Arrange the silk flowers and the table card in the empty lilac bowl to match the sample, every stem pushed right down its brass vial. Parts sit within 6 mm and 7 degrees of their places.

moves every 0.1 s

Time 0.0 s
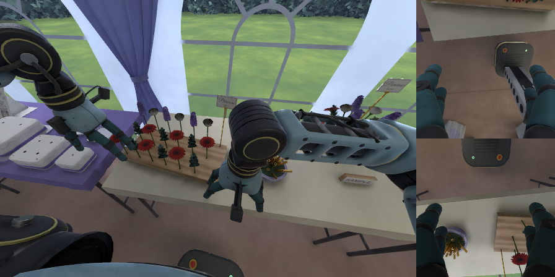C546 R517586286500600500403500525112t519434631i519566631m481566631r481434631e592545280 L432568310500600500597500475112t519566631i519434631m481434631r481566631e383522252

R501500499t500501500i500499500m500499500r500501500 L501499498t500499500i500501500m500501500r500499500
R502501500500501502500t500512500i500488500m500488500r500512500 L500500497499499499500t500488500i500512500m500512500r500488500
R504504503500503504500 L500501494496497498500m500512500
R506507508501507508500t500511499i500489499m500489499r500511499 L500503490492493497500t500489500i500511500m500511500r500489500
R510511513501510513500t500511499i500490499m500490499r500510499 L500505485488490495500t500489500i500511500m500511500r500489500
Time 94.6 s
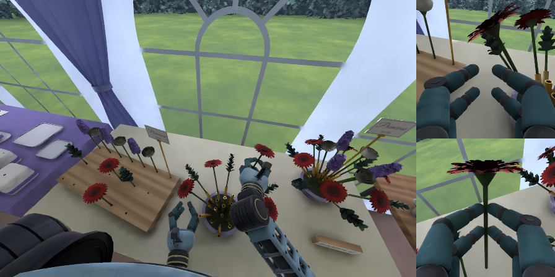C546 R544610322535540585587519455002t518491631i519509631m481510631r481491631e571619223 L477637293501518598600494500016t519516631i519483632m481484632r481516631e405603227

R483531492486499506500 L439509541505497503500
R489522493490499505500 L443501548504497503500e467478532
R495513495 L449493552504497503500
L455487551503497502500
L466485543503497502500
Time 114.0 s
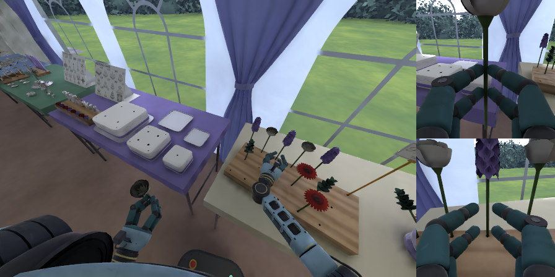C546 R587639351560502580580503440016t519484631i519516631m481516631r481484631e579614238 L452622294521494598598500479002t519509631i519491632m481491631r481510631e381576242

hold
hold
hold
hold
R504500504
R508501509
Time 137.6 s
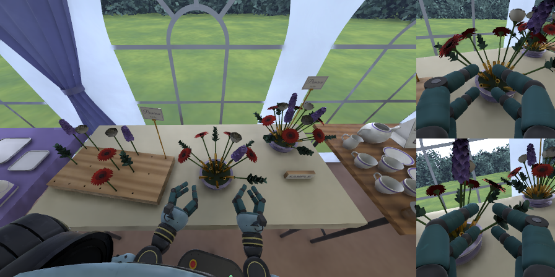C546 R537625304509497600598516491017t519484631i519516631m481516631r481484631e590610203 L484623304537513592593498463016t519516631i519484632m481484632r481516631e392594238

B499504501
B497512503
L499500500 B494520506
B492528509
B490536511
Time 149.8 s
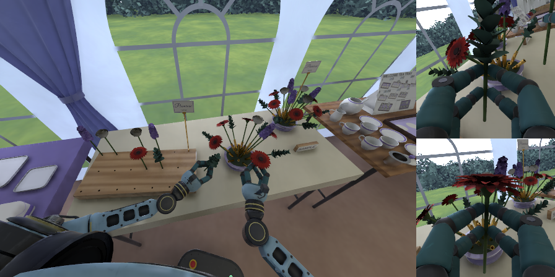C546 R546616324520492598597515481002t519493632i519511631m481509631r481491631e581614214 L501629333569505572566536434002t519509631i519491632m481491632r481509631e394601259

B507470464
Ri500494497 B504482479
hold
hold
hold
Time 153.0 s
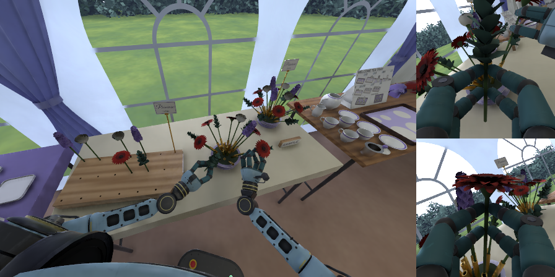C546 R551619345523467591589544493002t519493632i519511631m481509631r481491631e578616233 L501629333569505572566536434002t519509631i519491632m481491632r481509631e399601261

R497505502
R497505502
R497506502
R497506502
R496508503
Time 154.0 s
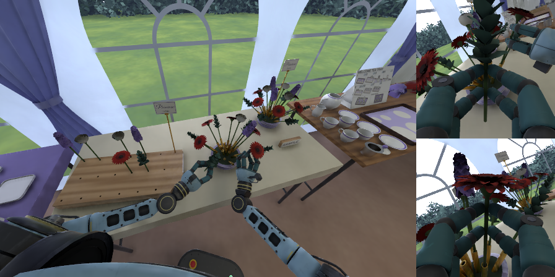C546 R547627349523467591589544493002t519493632i519511631m481509631r481491631e572616238 L501629333569505572566536434002t519509631i519491632m481491632r481509631e399601261

R494513505
R495510504
R496507502
R498503501
Lm500506498r500495499
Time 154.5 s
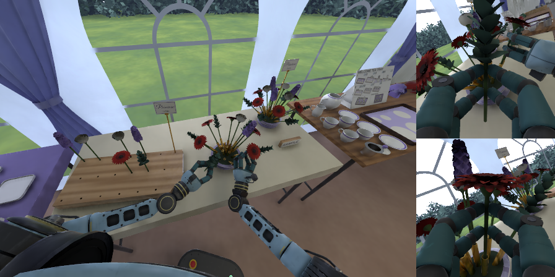C546 R545630350523467591589544493002t519493632i519511631m481509631r481491631e569615242 L501629333569505572566536434002t519509631i519491632m481491632r481509631e399601261

hold
hold
hold
R500501499t500503499i500496499m500497499r500504498
R499501497t500501500i500499500m500499500r500501500
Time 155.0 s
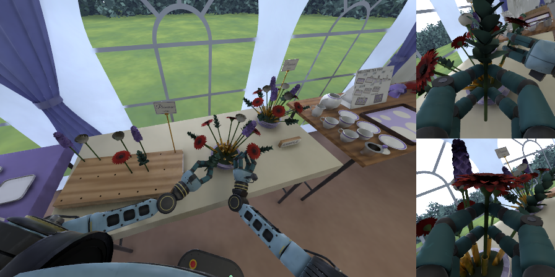C546 R545630351524467591589544493002t519493632i519511631m481509631r481491631e569615242 L501629333569505572566536434002t519509631i519491632m481491632r481510631e399601261

R499502494t500499500i500501500m500501500r500499500
R497503490t500497500i500503500m500503500r500497500
R496506483499500499500t500495500i500505500m500505500r500495500
R495508474498500498500t500492500i500507500m500506500r500493500e506504484
R494508463496501495500t500494499i500503500m500504499r500496500e511505474
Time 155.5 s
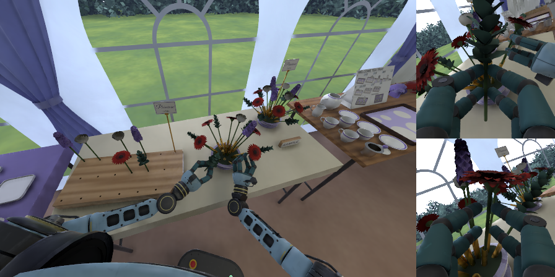C546 R544632346523468592590543493013t519487632i519516631m481514632r481486631e570616238 L501629333569505572566536434002t519509631i519491632m481491632r481510631e399601261

R493508453493501492500i500500499 L502499498
R493507444491502489500i500499500 L508501497503501501500
R493506436489502487500i500499500 L517503495506503503500
R494504431489502486500 L529506492511506505500
R494503429488502486500e519494446 L540508490514510506500
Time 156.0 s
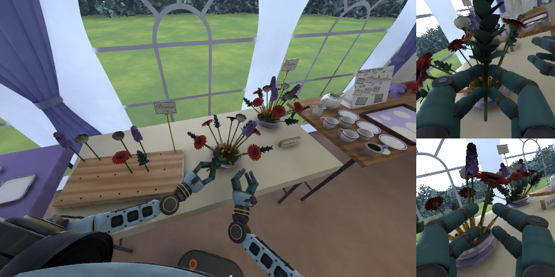C546 R541636325521477595595529486017t519484631i519516631m481516631r481484631e576618220 L506630332571503570564541434002t519509631i519491632m481491632r481510631e402603261

R494502430488502486500e518490449 L545509489516514507500
R494503434489502486500e515488454 L545508491516517507500
R495502446491502489500e510489464 L541507493515520507500
R496502460494502492500 L537506496513521507500
R498501476497502495500 L532505498511522508500
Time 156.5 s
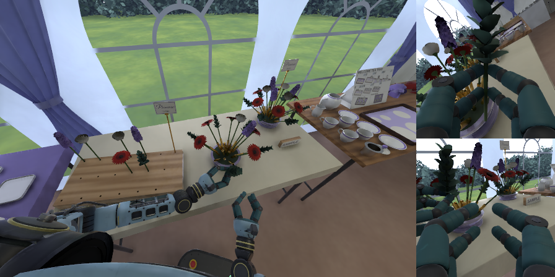C546 R539637301520488597598511481017t519484631i519516631m481516631r481484631e582614203 L523633329585496553545559433002t519509631i519491632m481491632r481510631e411606274

R499501488499501497500 L529504500510523510500
L525502502509523511500
L522500504508522513500
L519498504507520514500
L515497504507517515500
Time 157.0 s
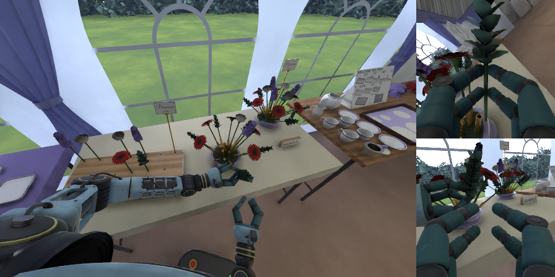C546 R539637298521488597598508480017t519484631i519516631m481516631r481484631e582613201 L534634329597504526515572433002t519509631i519491632m481491632r481510631e417596292

L511497504506513514500
L507497503505509511500
L503498502503505507500
hold
hold
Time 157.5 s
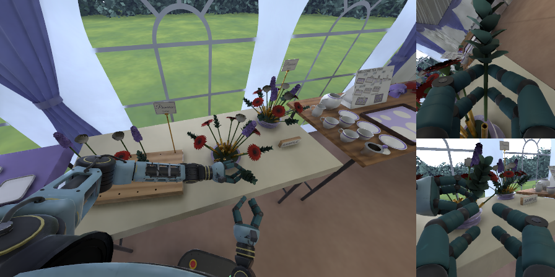C546 R539637298521488597598508480017t519484631i519516631m481516631r481484631e582613201 L537633330598516514497577436002t519509631i519491632m481491632r481510631e419588301

L500499499
hold
hold
L500501501500500501500
L499502504501499501500
L498503505
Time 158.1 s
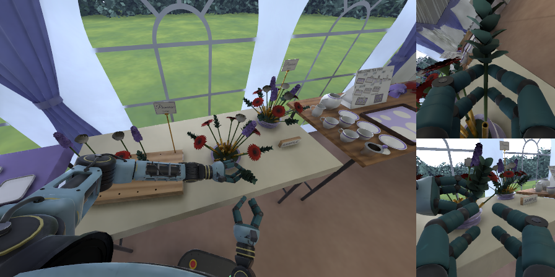C546 R539637298521488597598508480017t519484631i519516631m481516631r481484631e582613201 L537634331597517515496577437002t519509631i519491632m481491632r481510631e419587301

L498504505
L498504505
L498504505
L498504505
L498504505t500497499i500506497r500494497
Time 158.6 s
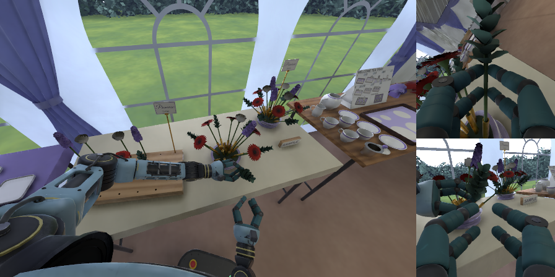C546 R539637298521488597598508480017t519484631i519516631m481516631r481484631e582613201 L536635333597517515496578437002t519509631i519491632m481491632r481510631e420587302

L498506507
L498507508
L497509511
L496510512
L496510513
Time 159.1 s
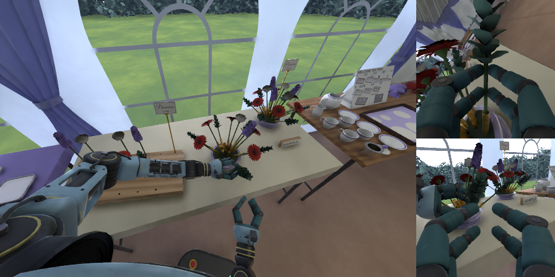C546 R539637298521488597598508480017t519484631i519516631m481516631r481484631e582613201 L535639337597517515496578437002t519509631i519491631m481491632r481509631e423587303

L496510512500500501500
L496509511
L497507509
L498505506
hold
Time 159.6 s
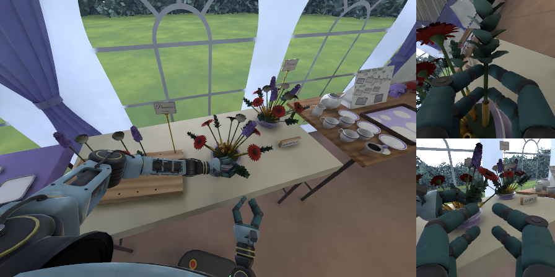C546 R539637298521488597598508480017t519484631i519516631m481516631r481484631e582613201 L534642341597517515496577437002t519509631i519491631m481491632r481509631e426587304

hold
hold
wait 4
L498500500t500497499i500504498m500504498r500496498
L497500500t500499500i500501500m500501500r500499500
L493499499t500501500i500499500m500499500r500501500
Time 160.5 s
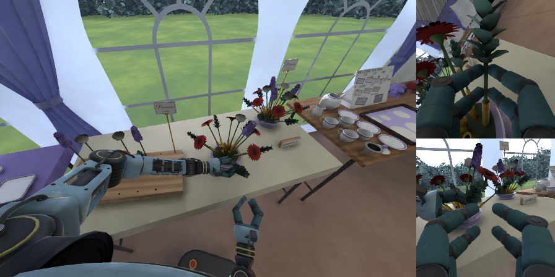C546 R539637298521488597598508480017t519484631i519516631m481516631r481484631e582613201 L533642341597518515496577437003t519509631i519491631m481491632r481510631e426587305

L489498498t500503500i500497500m500497500r500503500
L481496496499498498500t500505500i500495500m500495500r500505500
L475493494497496497500t500506500i500494500m500493500r500506500
L469489492495491494500r500504500
L465484491492487491500t500502499m500497499
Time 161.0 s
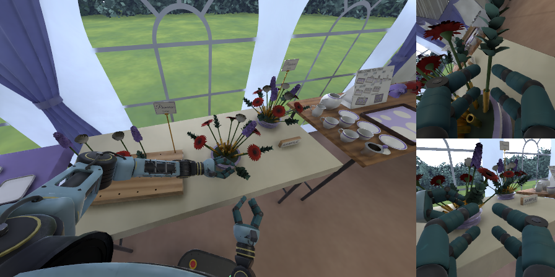C546 R539637298521488597598508480017t519484631i519516631m481516631r481484631e582613201 L526641340597516519500576435015t519516632i519485632m481484632r481516631e418586301

L462477491490484489500e457503470
L460470490489482487500e456500467
L459465491489482487500e457496465
L459462491488482486500e459493465
L459460494488482485500m500501500
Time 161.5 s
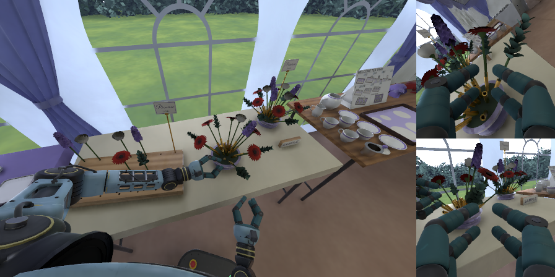C546 R539637298521488597598508480017t519484631i519516631m481516631r481484631e582613201 L510629337592505539527563427017t519516631i519484632m481483631r481516631e401586289

L459459496488482485500
L458458500488483485500
L457459504488483485500
L456460508488483484500
L455461512488483483500
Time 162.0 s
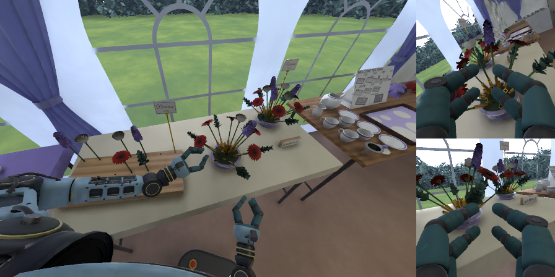C546 R539637298521488597598508480017t519484631i519516631m481516631r481484631e582613201 L493613338580497559555542428017t519516631i519484632m481484631r481516631e389577278

L455464517488484483500
L457467519488485484500
L464473518491488487500
L474480514493491491500
L485488508497494494500
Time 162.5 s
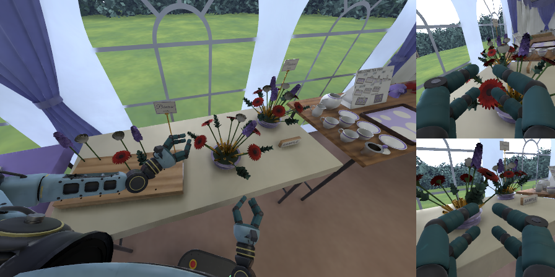C546 R539637298521488597598508480017t519484631i519516631m481516631r481484631e582613201 L478601345568493573573521435017t519516631i519484632m481484631r481516631e383565274

hold
hold
L500499499500499500500
L500499499
hold
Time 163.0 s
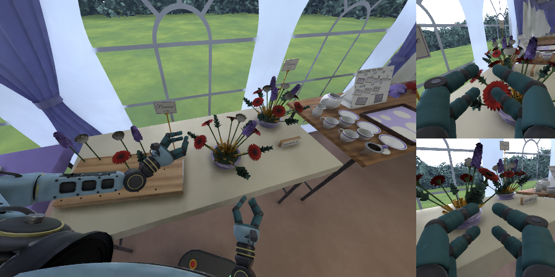C546 R539637298521488597598508480017t519484631i519516631m481516631r481484631e582613201 L475599347564492576576517437017t519516631i519484632m481484631r481516631e382564274

hold
B500501501
B502505508
B505515520
B507526536
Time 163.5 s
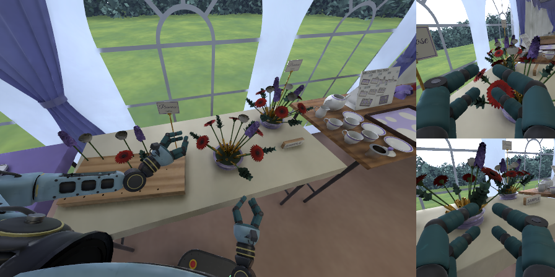C545 R538637299521488597598508480017t519484631i519516631m481516631r481484631e580613203 L475599347564492576576517437017t519516631i519484632m481484631r481516631e380564274

B510536549
B512543560
B513549568
B513552573
B513553574
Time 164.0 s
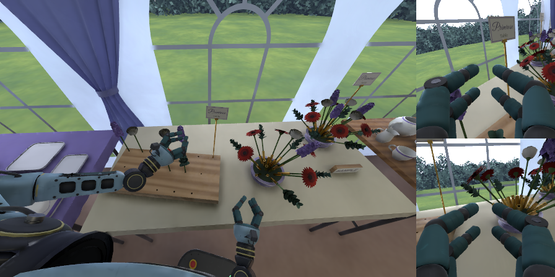C546 R539637298521488597598508480017t519484631i519516631m481516631r481484631e582613201 L475599347564492576576517437017t519516631i519484632m481484631r481516631e382564273

B513552572
R500499498 B512548567
B511542559
B509534547
B507524534
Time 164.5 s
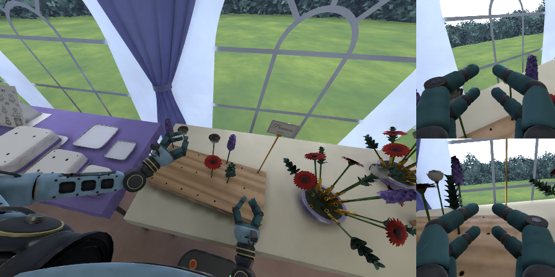C546 R539637298521488597598508480017t519484631i519516631m481516631r481484631e583613200 L476600346564492576576516437017t519516631i519484632m481484631r481516631e383564273

B504514519
hold
hold
hold
hold
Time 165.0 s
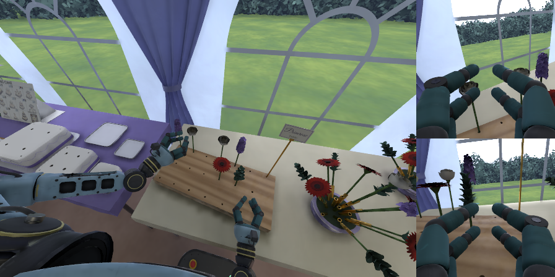C546 R539637298521488597598508480017t519484631i519516631m481516631r481484631e582613201 L475599347564492576576517437017t519516631i519484632m481484631r481516631e382564274

hold
hold
hold
hold
R499503503499499500500 L498505503499499500500
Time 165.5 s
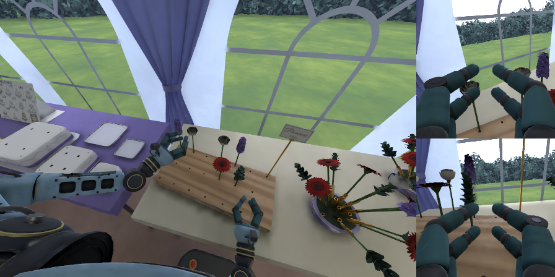C546 R539637298521488597598508480017t519484631i519516631m481516631r481484631e582613201 L475599347564492576576517437017t519516631i519484632m481484631r481516631e382564274

R496507509497498500500 L494512508498497499500
R491513519494497499500 L487524516497494499500
R487517526492496499500 L482533522496491498500
R486519528491495499500 L479541527495489498500
R487518526491495499500 L477544529494489498500
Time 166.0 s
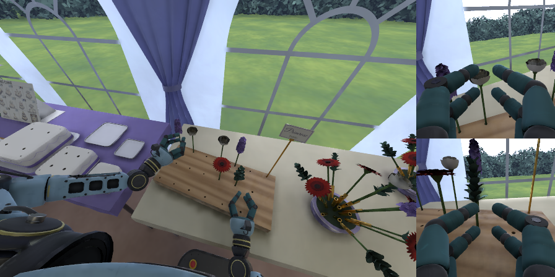C546 R536641305518494598598506482017t519484631i519516631m481516631r481484631e579615205 L471607352559494580580513442017t519516631i519484632m481484631r481516631e384570275

R490514520493496499500 L476545530493488498500
R493510513495497499500 L476545529493488498500
L477544529493488498500
R499502502 L479542529494488498500
L484533525495490498500
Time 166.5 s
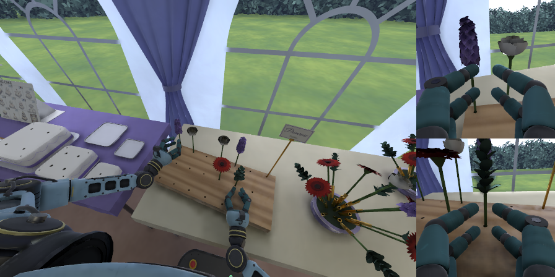C546 R532646311514501599599503486017t519484631i519516631m481516631r481484631e576617208 L460627366545500589589505455017t519516631i519484632m481484631r481516631e390580277

L489524519496493499500
L494513511
hold
L499501501499499500500
hold
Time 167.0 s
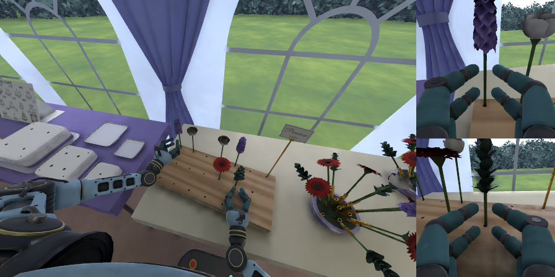C546 R532646311513502599599503487017t519484631i519516631m481516631r481484631e576617208 L457633371539503592592503461017t519516631i519484632m481484631r481516631e393584279

hold
hold
R501500505 L503500504
R502501511 L505500510
R503501518 L508500516500499500500
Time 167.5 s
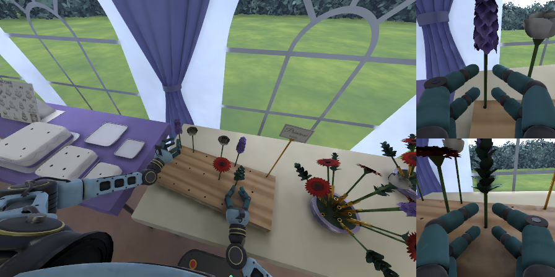C546 R532647314513502599599503487017t519484631i519516631m481516631r481484631e576617209 L458633373539503592592503461017t519516631i519484632m481484631r481516631e394585279

R504501521 L509501520
R504500521 L510500520
R503500519 L509500518
R503499515 L507499513e510504510
R502500510 L505499509
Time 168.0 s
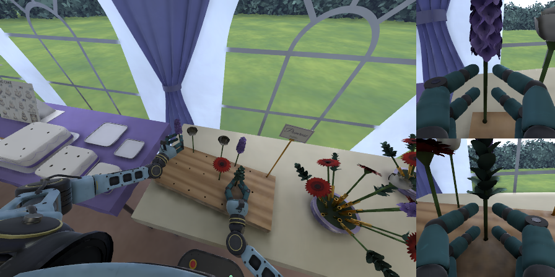C546 R533647321513501599599503487017t519484631i519516631m481516631r481484631e574618214 L461634381538503592592503462017t519516631i519484632m481484631r481516631e398588282

hold
R501500502 L502499502
L501499500
R501499500
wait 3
R500499499499501500500t500504500i500495500m500496500r500505500 Lt500496500i500506499m500505500r500495500
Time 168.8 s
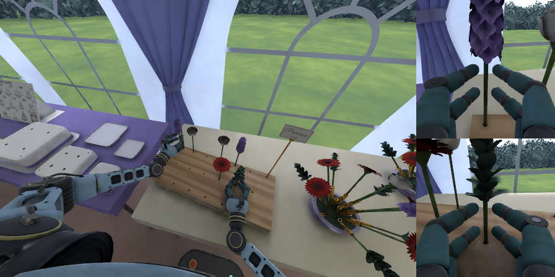C546 R534647323513502599599503487017t519484631i519516631m481516631r481484631e574618215 L461634382538503592592503462017t519516631i519484632m481484631r481516631e399588284

hold
Rt500505500 Lt500496500i500506499m500505500r500495500
Rt500505500i500495500m500496500r500505500 Lt500496500i500505500m500505500r500495500
Rt500505500i500495500m500496500r500505500 Lt500496500i500504500m500505500r500495500
Rt500505500i500495500m500496500r500505500 Lt500496500i500504500m500505500r500497500
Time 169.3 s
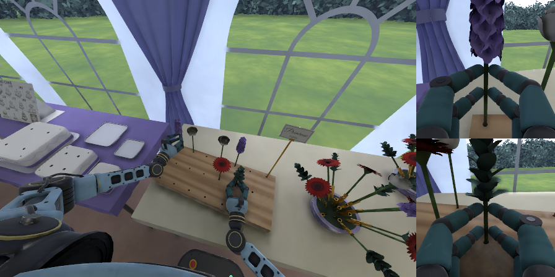C546 R533647323514503599599503486004t519490631i519510631m481511631r481491631e573618215 L461634382538503592592503462004t519511631i519490631m481490631r481510631e399588284

Rt499500500i500501500m500496500r500499500 Lt500499500i500502499m500503499r500497499
Rt500503499i500495498m500496499r500505498 Lt500498498i500505497m500505497r500494497
Rt500503498i500494497m500496498r500506497
Lt500498499
Li500504499r500495498
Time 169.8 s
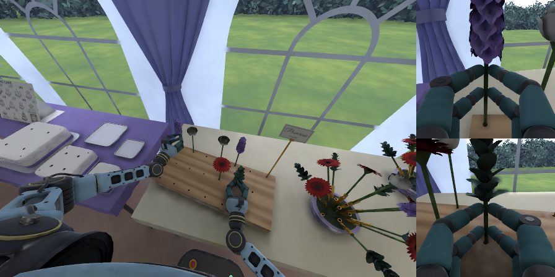C546 R533647323514503599599503486002t519491631i519509631m481510631r481491631e573618215 L461634382538503592592503462003t519510630i519491630m481491631r481510631e399588284

Rr500505498
L501499499501500500500
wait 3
L500499499500500500500
hold
R502500499
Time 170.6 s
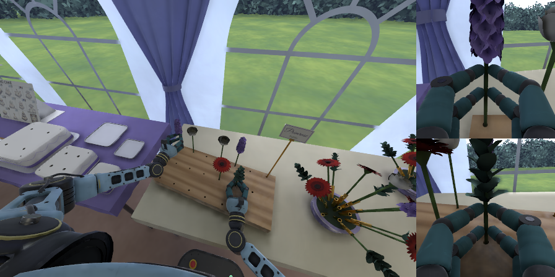C546 R533647323514503599599503486002t519491631i519509631m481510631r481491631e573618215 L461634382538502592592503462003t519510631i519491631m481491631r481510631e399588284

hold
hold
hold
R501495499 L501495499
R502490499 L502490499
R502482499e506499498 L502482499
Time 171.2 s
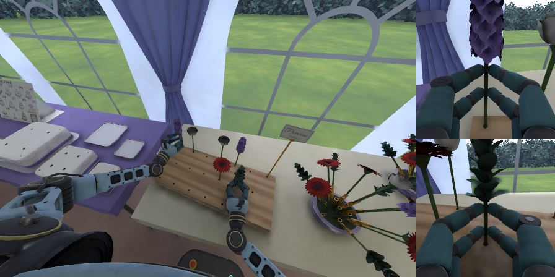C546 R534645322514503599599503486002t519491631i519509631m481510630r481491631e574618214 L462632382538503592592502462003t519510631i519491631m481491631r481510631e399588283

R501476499 L501476498
R501472499 L501471498
R501471499 L501470499
R501473499 L501472499
R501475498501499499500 L501475498
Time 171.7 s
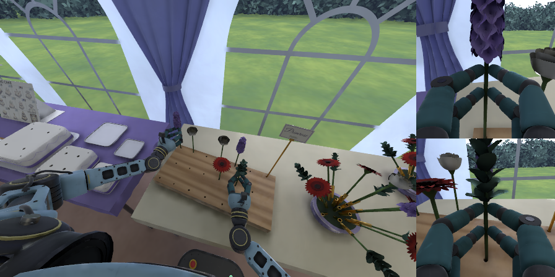C546 R534635323514503599599503486002t519491631i519509631m481510631r481491631e576617212 L462622382538503592592503462003t519510631i519491631m481491631r481510631e395583283

R502479492502497498500 L502480490503501499500
R504483484504495496500 L503484479505502499500
R506488470505494494500 L506488462507503498500
R508490459506492493500 L509492449507503498500
R510492450506492493500 L512494439508503498500
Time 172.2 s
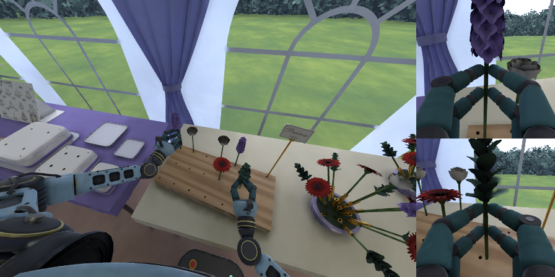C546 R536629313507497600600497493002t519491631i519509631m481510631r481491631e583614206 L463617370541496591591504460003t519510631i519491631m481491631r481510631e391580279

R511493445506491493500 L513496435507503499500
R512493444505491494500 L515497434507502499500e492496487
R512493447505491494500 L516499433507502499500e495499489
R510494457504493495500 L518499434507502499500
R507495468503495496500 L519500434507503499500
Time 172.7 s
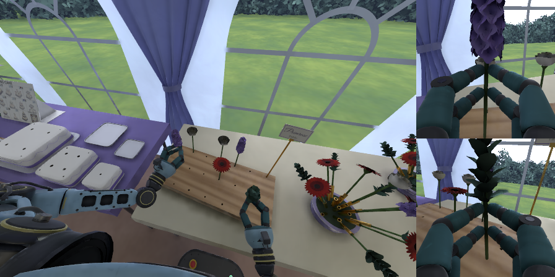C546 R539626294495492599599489504002t519491631i519509631m481510631r481491631e598603197 L469616345543488589590506458003t519510631i519491631m481491631r481510631e387579274

R504497481 L520500434506503499500
L521500435506503498500
L521500436507502498500
R501500499501500500500 L520500440506502499500
R501500499 L517500450506502499500
